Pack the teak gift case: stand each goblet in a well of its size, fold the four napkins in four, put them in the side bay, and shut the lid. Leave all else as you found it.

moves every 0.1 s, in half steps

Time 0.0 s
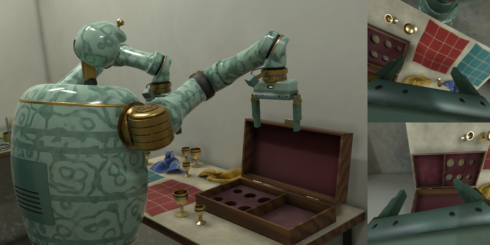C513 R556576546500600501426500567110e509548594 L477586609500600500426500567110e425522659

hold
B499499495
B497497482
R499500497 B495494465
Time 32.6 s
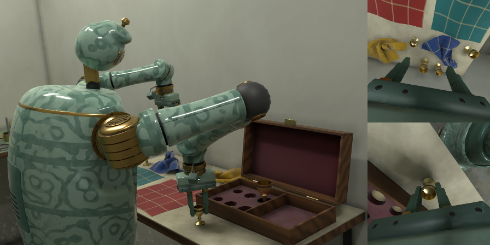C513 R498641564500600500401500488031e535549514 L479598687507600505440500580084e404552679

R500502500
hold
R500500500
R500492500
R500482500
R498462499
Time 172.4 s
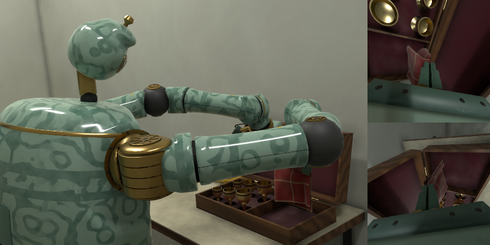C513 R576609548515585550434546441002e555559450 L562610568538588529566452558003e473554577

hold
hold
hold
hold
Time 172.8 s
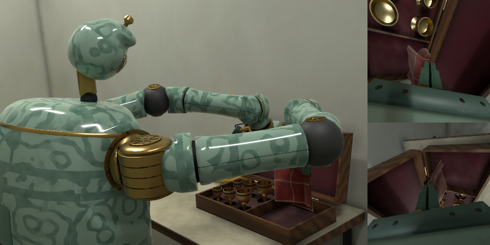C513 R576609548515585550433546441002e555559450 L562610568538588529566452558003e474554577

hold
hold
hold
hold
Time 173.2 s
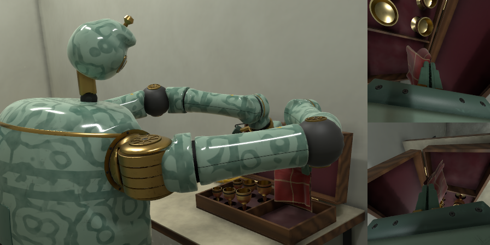C513 R576609548515585550433546441002e555559450 L562610568538588529566452558003e474554577

hold
hold
hold
hold
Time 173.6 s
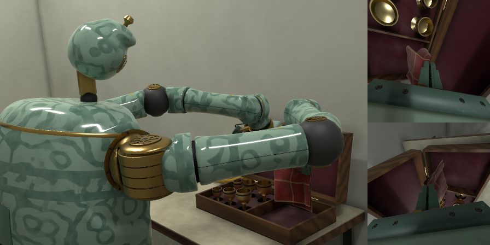C513 R576609548515585550433546441002e555559450 L562610568538588529566452558003e474554577

hold
hold
hold
R500500500 L501500503
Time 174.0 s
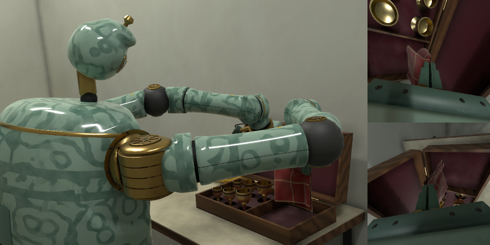C513 R576609548515585550433546441002e555559450 L562610568538588529566452558003e474554577

R504502502 L503504504
R508508506 L506508505
R512512508 L512510508
R512514511 L515514510
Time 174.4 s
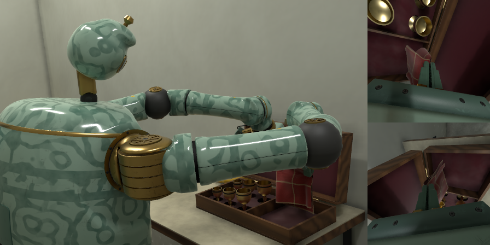C513 R578611550515585550433546441002e555560451 L564612570538588529566453558003e474556576

R516514513 L517516511
R514518512 L515518510
R512520511501498498500 L513518509
R505520503 L505520503501500498500
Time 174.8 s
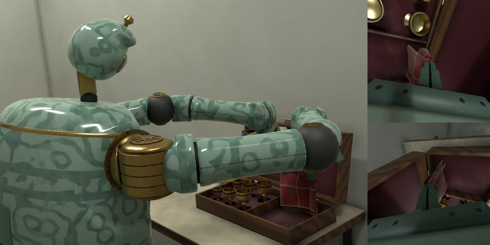C513 R581615553515585550434547441002e554563455 L567616572538588529566452558003e476560573

R497520496 L497522496e496504503
R487518491501500498500 L487518491501500498500
R480512487 L481512488501500498500
R477510484503500499500 L479510485
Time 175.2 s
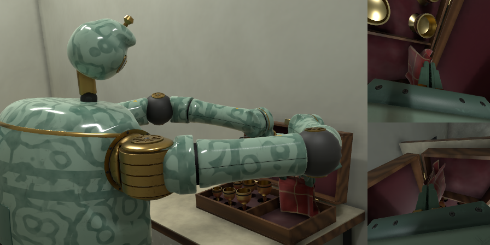C513 R578619551516585551434548442002e555565453 L565620570539587530565451558003e475560575

R477512484 L477510484
R480514483 L479512485
R480514486501500498500 L479514485501500498500
R480514486 L479516485
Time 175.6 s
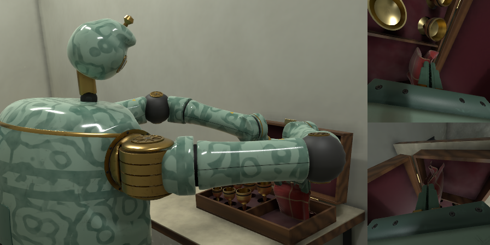C513 R574622547517584552435549442002e555566448 L560623566540587530565450557003e474559578

R480514487 L480516487
R480516487e500500487 L482516486
R482518486e500500487 L482518486
R482518486501498498500 L481520488
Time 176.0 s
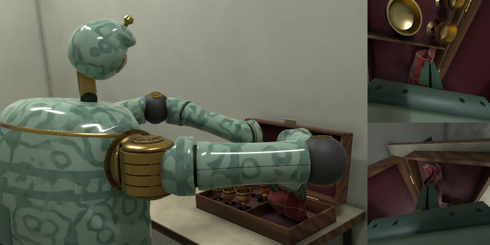C513 R570626544517584552435549442002e555567445 L557627563540587530565450557003e473560580

R482518486 L481518488
R483518489 L482518486501500498500
R483520489 L484520487
R484520487 L483520489
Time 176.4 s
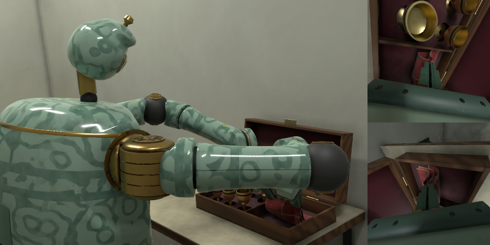C513 R567630542517584552435549442002e555569443 L553632561541586530565449557003e472561581

R484518487501500498500 L483520489e500500500
R483520489 L484520487
R483522489 L484520487501500498500
R484520487 L484520487
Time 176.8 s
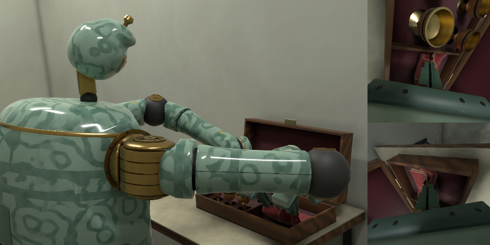C513 R563635539518583552436550442002e555571441 L550636559541586531564449557003e472562581

R484520487503500499500 L483520489
R483520489 L483520489
R485520490 L486520488
R488520489 L488518489503500499500
